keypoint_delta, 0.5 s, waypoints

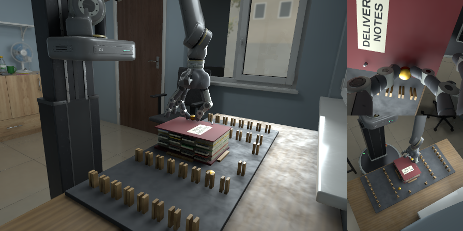R 81 222 822, 0 100 0, -90 0 43, 16, tips 0 -21 175, 30 94 176, 0 19 177, -30 95 176. Base. Camera 342, 1 27 96, 100 -4 0

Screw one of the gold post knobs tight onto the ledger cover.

R501496504505501500496501504t500498500i500500500m500503501r500500500 B500500500
